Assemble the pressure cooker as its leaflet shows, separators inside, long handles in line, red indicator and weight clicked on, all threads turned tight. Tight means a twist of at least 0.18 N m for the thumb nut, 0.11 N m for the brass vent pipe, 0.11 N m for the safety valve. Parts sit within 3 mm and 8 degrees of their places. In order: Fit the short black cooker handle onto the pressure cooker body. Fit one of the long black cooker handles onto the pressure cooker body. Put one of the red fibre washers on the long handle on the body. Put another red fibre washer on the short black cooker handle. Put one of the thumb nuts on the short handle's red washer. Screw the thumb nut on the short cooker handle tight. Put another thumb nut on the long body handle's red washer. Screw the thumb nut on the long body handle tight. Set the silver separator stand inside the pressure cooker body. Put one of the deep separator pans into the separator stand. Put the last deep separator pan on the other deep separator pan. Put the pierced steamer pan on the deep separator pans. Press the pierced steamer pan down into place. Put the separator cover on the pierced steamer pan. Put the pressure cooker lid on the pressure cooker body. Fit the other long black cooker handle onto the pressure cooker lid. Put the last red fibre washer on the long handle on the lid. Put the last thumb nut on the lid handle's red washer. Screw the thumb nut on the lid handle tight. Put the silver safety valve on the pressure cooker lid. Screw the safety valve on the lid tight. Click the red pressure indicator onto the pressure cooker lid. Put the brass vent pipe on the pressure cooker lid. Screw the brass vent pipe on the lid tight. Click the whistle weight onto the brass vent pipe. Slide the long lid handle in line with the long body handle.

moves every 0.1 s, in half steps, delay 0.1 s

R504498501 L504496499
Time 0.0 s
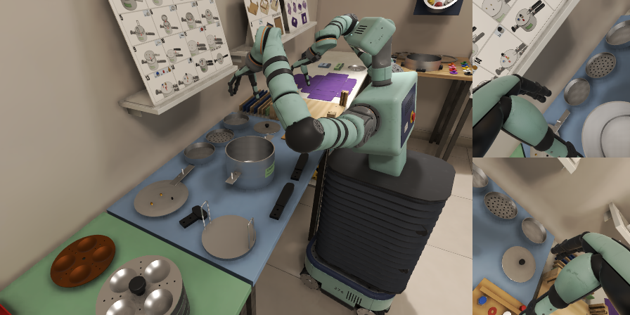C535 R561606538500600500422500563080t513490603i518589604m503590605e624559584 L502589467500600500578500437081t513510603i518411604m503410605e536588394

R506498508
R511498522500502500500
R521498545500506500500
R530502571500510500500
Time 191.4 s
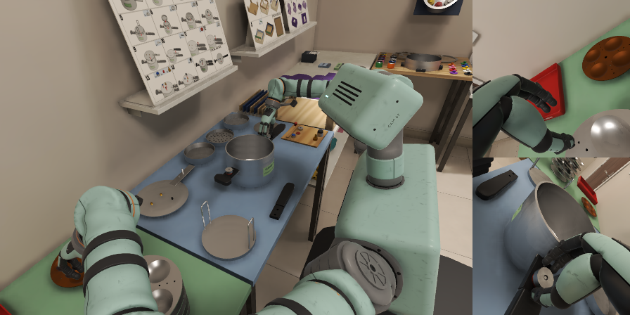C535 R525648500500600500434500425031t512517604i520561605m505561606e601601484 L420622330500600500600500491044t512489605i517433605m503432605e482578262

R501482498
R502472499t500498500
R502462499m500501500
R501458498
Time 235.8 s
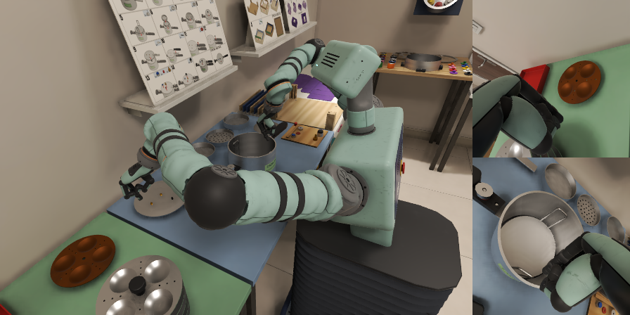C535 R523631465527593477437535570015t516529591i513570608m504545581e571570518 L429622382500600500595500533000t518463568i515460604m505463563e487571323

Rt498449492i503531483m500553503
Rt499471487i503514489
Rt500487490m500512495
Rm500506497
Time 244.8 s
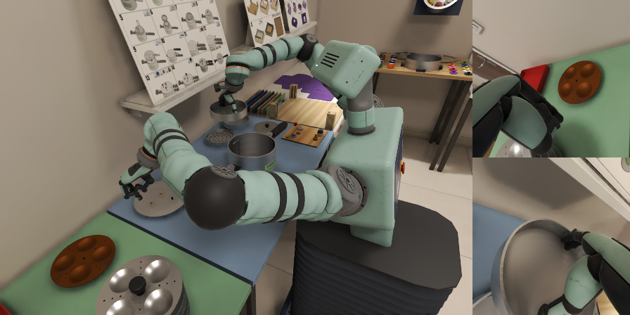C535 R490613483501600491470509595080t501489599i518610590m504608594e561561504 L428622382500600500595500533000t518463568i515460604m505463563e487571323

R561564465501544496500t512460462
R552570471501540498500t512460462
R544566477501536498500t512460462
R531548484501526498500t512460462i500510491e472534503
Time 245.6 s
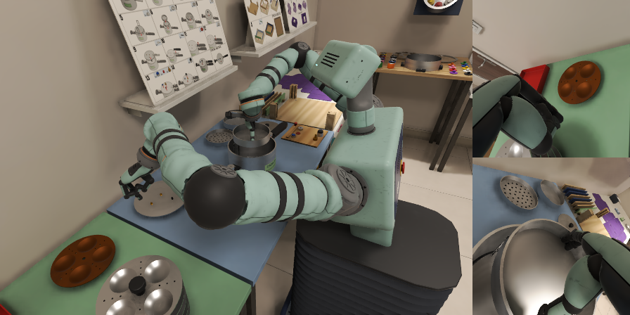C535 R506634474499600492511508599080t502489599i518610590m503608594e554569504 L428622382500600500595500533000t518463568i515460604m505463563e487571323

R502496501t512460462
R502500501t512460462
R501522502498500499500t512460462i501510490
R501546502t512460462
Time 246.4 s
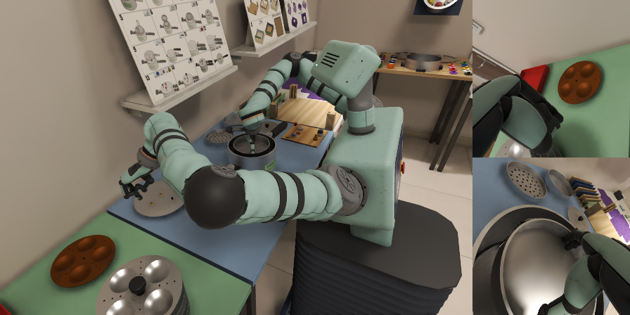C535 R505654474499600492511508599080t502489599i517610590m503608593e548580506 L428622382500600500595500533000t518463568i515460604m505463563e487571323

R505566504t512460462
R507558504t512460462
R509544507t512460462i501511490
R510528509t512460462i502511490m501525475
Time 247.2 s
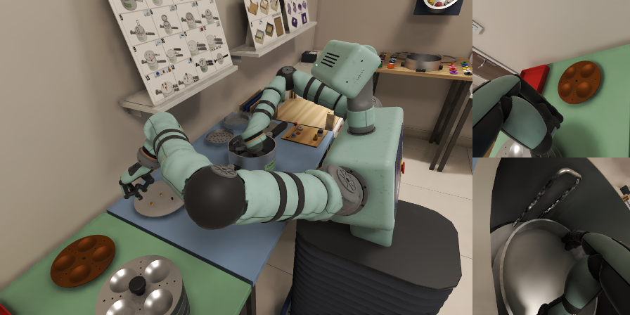C535 R507668475499600491511509599080t502489599i518610590m503607593e545590508 L428622382500600500595500533000t518463568i515460604m505463563e487571323

Rt512460462m501526475
Rt512460462
Rt506480489i499500500m500503498
Rt505482491i500498503m500502499
Rt509487496i500492507m500498502
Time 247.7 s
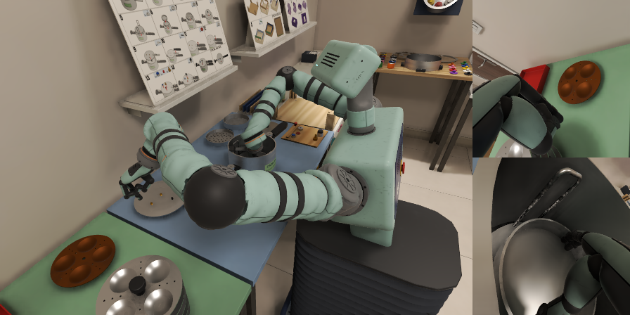C535 R506668476499600491511509599080t505487600i518608592m504603595e545590508 L428622382500600500595500533000t518463568i515460604m505463563e487571323

Rt507496500i500487510m500494506
Rt504502503i500485510m500489508
Rt503504503i500487507m500491507
Rt500504502i500490504m500492505
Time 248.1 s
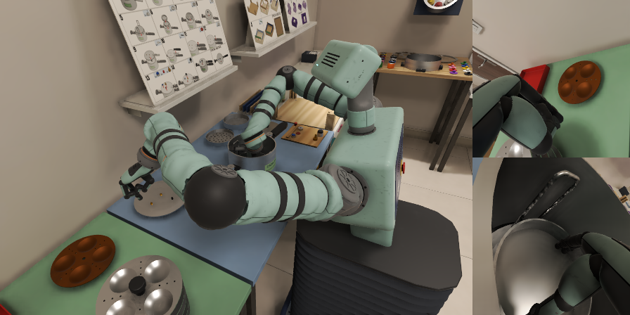C535 R507668476499600493511507599080t511487602i518595602m504601600e545590507 L429622382500600500595500533000t518463568i515460604m505463563e487571323

Rt502502501i500492503m500488506
Rm500485506
Ri500495502m500483506
R502504499i500496502m500481506
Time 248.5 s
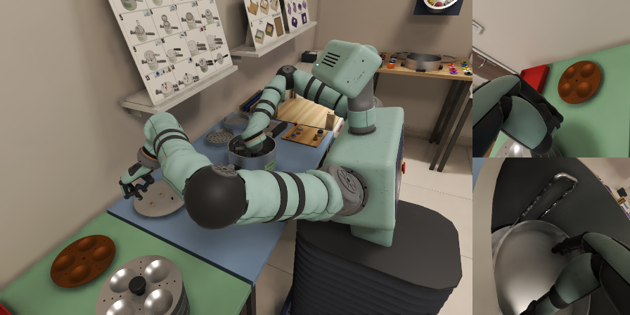C535 R507667476499600494511506599080t513489603i518589604m504599602e545589507 L429622382500600500595500533000t518463568i515460604m505463563e486571323

R502496499m500480505
R502482499m500479505
R502456499i500501500m500483503e516482511
R504430499i500503499m499500500e522466510
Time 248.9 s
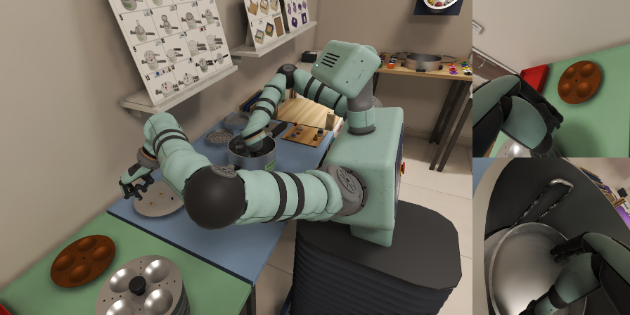C535 R506663476499600492511508599080t513489603i518586605m504579608e546587507 L428622382500600500595500533000t518463568i515460604m505463563e487571323

R504418499m500509498
R502416501m500512497
R502420501
R502430501
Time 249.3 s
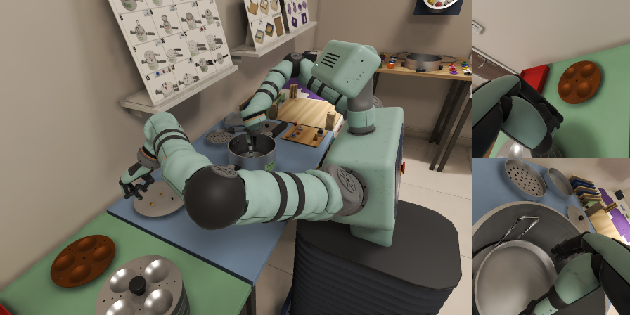C535 R507645476499600491511509599080t513489603i518589604m504588606e552575507 L428622382500600500595500533000t518463568i515460604m505463563e487571323

R502450501
R504468501
R502484501
R502494501
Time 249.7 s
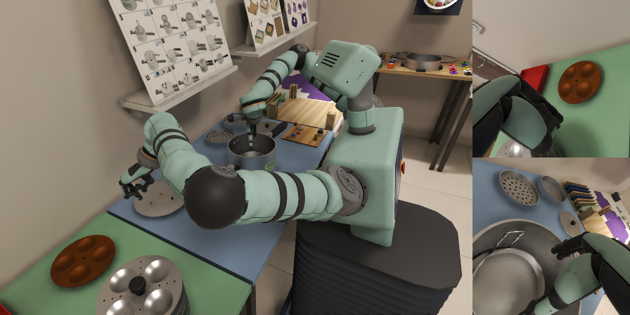C535 R506637476499600491511509599080t513489603i518589604m504590605e554571506 L428622382500600500595500533000t518463568i515460604m505463563e487571323

hold
hold
R504498501502490501500
R504498501504480499500
R504496501508468500500
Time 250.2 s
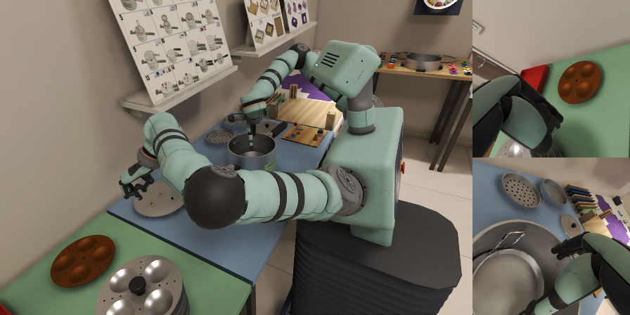C535 R507637476500600493504507600080t513489603i518589604m504590605e555570506 L428622382500600500595500533000t518463568i515460604m505463563e487571323

R502496499510460501500
R504498499508466502500
R504504501506478502500
R502532501
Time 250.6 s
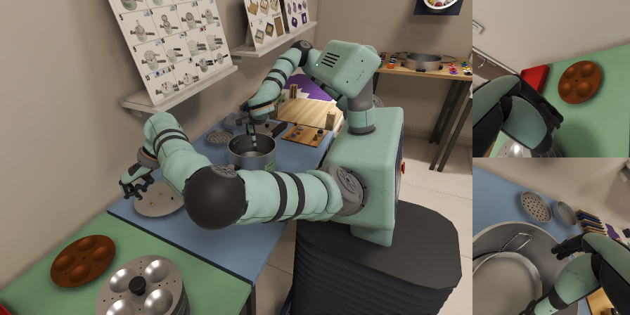C535 R507639476500600500479500598080t513489603i518589604m504590605e556568506 L429622382500600500595500533000t518463568i515460604m505463563e487571323

R502564501
R502576501
R504574501e473554509
R504566501e477554508
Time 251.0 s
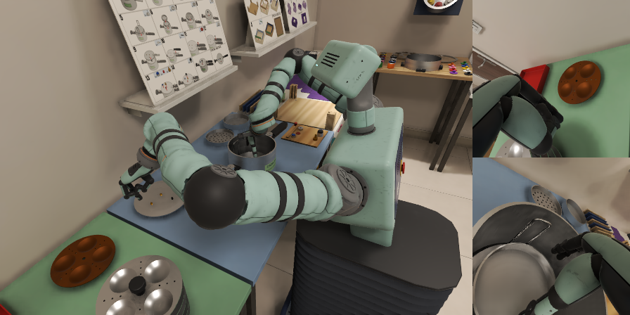C535 R507656476501600500479500598080t513489603i518589604m504590605e550578507 L428622382500600500595500533000t518463568i515460604m505463563e487571323

R504556501
R504542501
R502528499
R503514497
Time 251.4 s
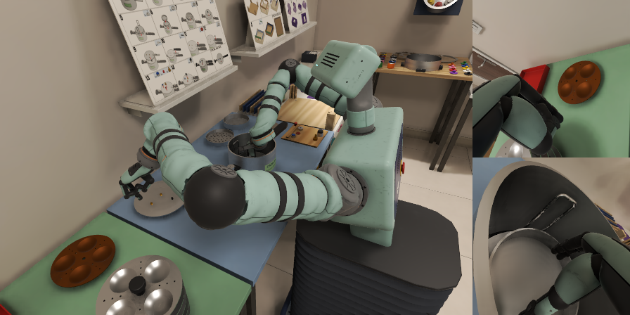C535 R507664476500600500479500598080t513489603i518589604m504590605e547585507 L428622382500600500595500533000t518463568i515460604m505463563e487571323

R504502495
R504496495
R504496495
R504496493
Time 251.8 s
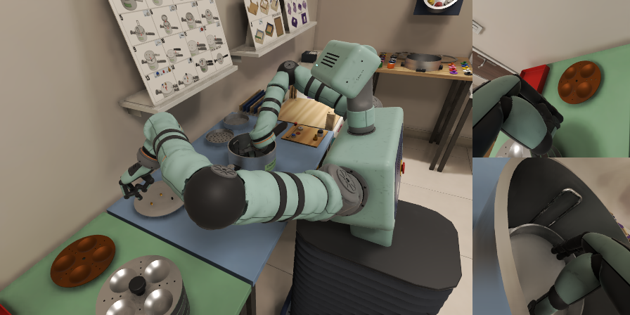C535 R507665474500600500479500598080t513489603i518589604m504590605e546585506 L428622382500600500595500533000t518463568i515460604m505463563e487571323

R504498493
hold
R504496501
R502496507
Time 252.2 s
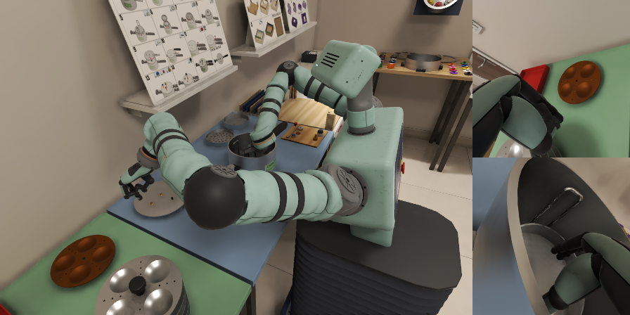C535 R507665473500600500479500598080t513489603i518589604m504590605e546585506 L428622382500600500595500533000t518463568i515460604m505463563e487571323

R502494509
R502484507
R501466502
R502438501
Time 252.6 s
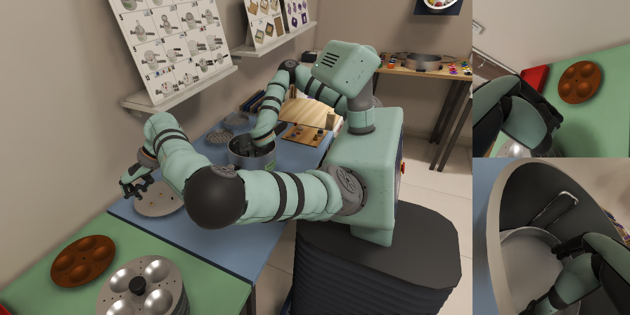C535 R507661475500600500479500598080t513489603i518589604m504590605e547583507 L428622382500600500595500533000t518463568i515460604m505463563e487571323

R502414501
R504408499
R504414499
R502436501
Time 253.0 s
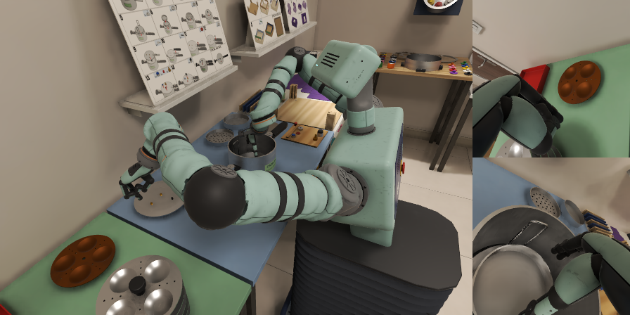C535 R507642475500600500479500598080t513489603i518589604m504590605e554570506 L429622382500600500595500533000t518463568i515460604m505463563e487571323

R501460502
R501480502
hold
hold
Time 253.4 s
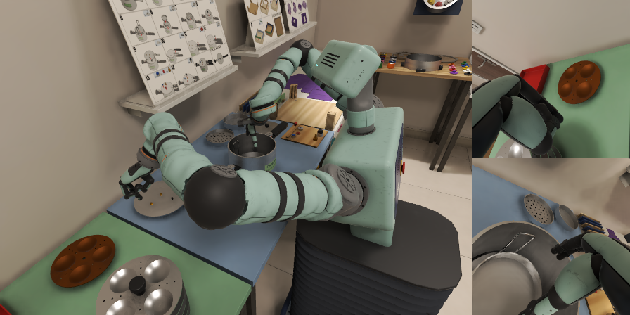C535 R507637475500600500479500598080t513489603i518589604m504590605e556567505 L428622382500600500595500533000t518463568i515460604m505463563e487571323

hold
Rt500497499i500504498m500502499
Rt500491495i500511494m500507496
Rt500484491i500517490m500515492
Rt499483488i500518487m500517489
Rt498488490i500514489m500512491
Rt498493493i500509491m500509492
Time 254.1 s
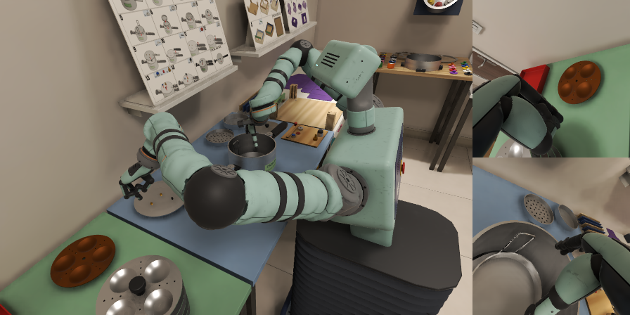C535 R507637475500600500479500598080t513474594i518605596m503604596e556567505 L428622382500600500595500533000t518463568i515460604m505463563e487571323

Ri500504496
Rt501499498
R504496501500498500500t502502502i500496503m500497503
R503488511t502508507i500490508m500490508
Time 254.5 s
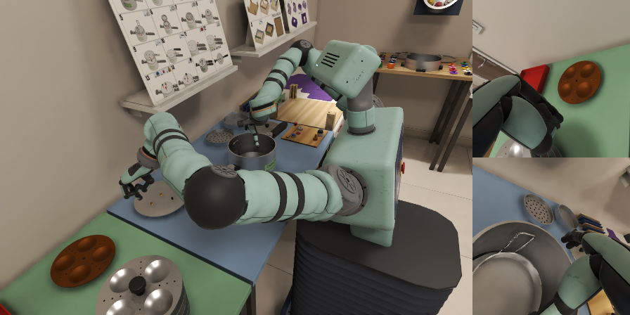C535 R507637475500600500479500598080t512469589i518610590m503611591e556567506 L428622382500600500595500533000t518463568i515460604m505463563e487571323

R503482528500496500500t501511509i500487509m500488509
R507482558499494502500t500510508i500487509m500487509
R510484584499492502500i500490506m500489507e559506549
R513492597500490500500t500504502i500495503m500495503e566516555
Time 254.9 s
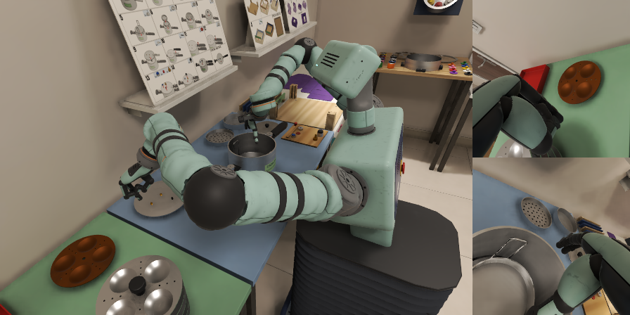C535 R507634484500600500475500597080t513479598i518597600m503598601e566567513 L428622382500600500595500533000t518463568i515460604m505463563e487571323

R516504600500490500500t500504502i500496503m500496503
R514512601502490501500t500506503m500498501
R512514601502490501500t500502501i500496502m500496501
R510516600502490501500t500509502i500488503m500493501
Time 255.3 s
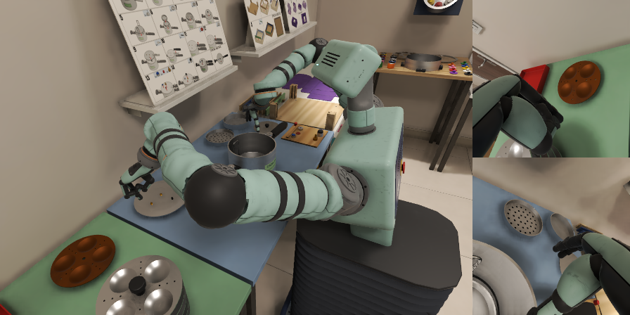C535 R510637509500600499466501594080t513486601i518592603m503592604e581572523 L428622382500600500595500533000t518463568i515460604m505463563e487571323

R508520600502490501500t500499499i500499500m500499500
R506522599499492502500t500503501i500499500
R504524599499490502500t500498500i500506498
R500526599501490502500m500502500
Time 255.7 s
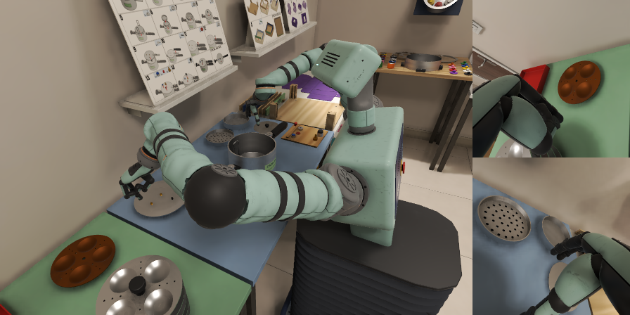C535 R511641529500600499460501592080t513488602i518588604m503590604e591579529 L429622382500600500595500533000t518463568i515460604m505463563e487571323

R494526598502490501500
R488526596502490501500
R484528595501490502500
R481530592501490502500
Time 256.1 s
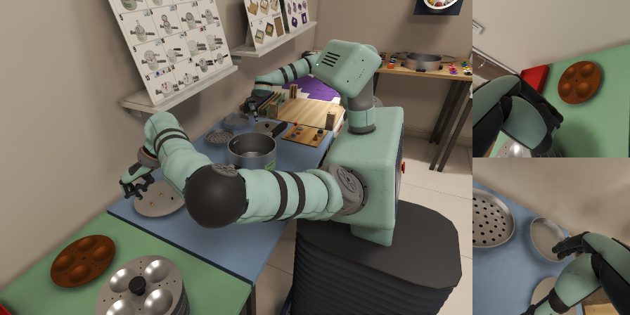C535 R509648551501600500453501588080t513487602i518591603m503592604e592585531 L429622383500600500595500533000t518463568i515460604m505463563e487571323

R475530591501490502500
R465528588501490502500
R458528584501490502500
R450528575501492502500
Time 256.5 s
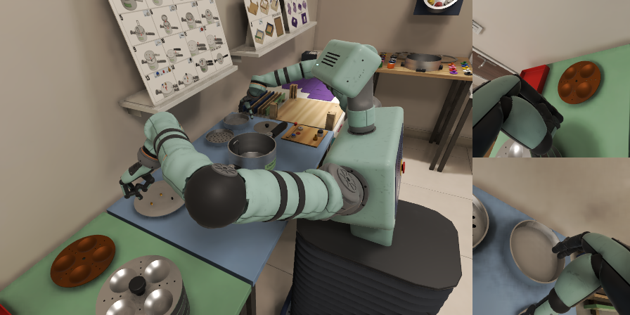C535 R503655571501600499446501584080t513487602i518591603m503592604e583593532 L429622383500600500595500533000t518463568i515460604m505463563e487571323

R449524563501492502500
R462516541501494502500
R476508520501496502500
R486500506
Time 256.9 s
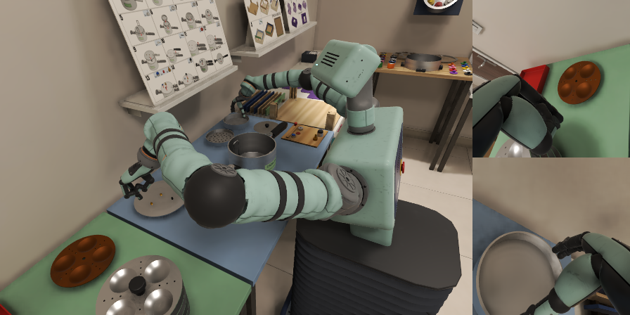C535 R494660584501600499442501581080t513487602i518591603m503592604e570602529 L428622383500600500595500532000t518463568i515460604m505463563e487571323

R496498499501500502500
R501498496
hold
hold
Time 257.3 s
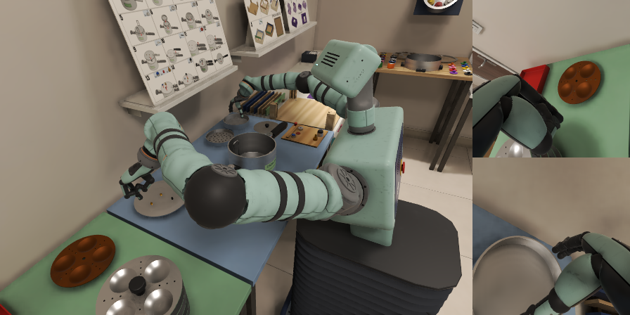C535 R492661585500600500441500581080t513487602i518591603m503592604e570603529 L429622383500600500595500533000t518463568i515460604m505463563e487571323

hold
R501496496
hold
R501496496
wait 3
R505528497497500497500
